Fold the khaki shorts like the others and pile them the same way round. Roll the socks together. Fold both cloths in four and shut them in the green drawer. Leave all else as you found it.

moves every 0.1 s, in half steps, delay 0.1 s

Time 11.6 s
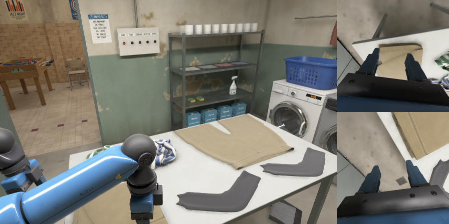C522 R481617341500600500498500600060e414569300 L395622367524597501498499600060e310600358

B501551481
B501554480
B501557479
B501559478
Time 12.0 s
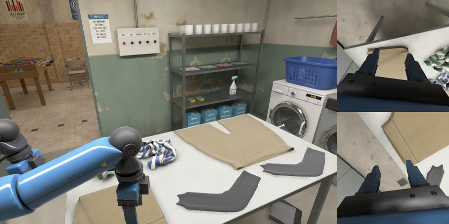C522 R472617351500600500504500600060e403569313 L387622382524597499504500600060e302600377

B501561477
B501563476
B501565476
B501565476
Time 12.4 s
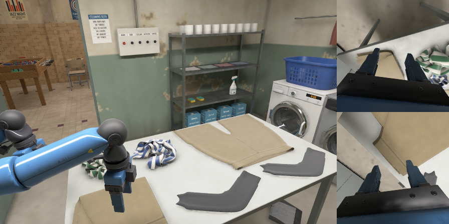C522 R461617363500600500511500599060e389569330 L379622400524597498511499599060e294600401

B502565476
B502565476
B501564476
B501562477
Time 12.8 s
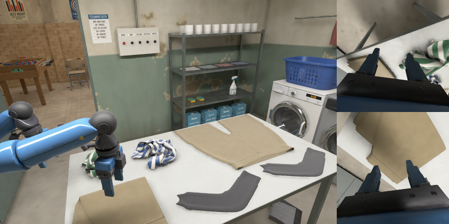C522 R451617377500600500519500598060e377569350 L372622420524597496519500598060e287600428

B501560478
B501559478
B501556479
B501552480
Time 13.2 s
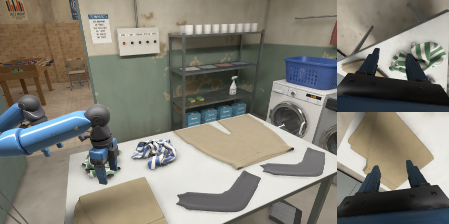C522 R442617390500600500525500597060e367569369 L366622439524597494526500597060e282600453

B501549482
B501545483
B500541485
B500536487
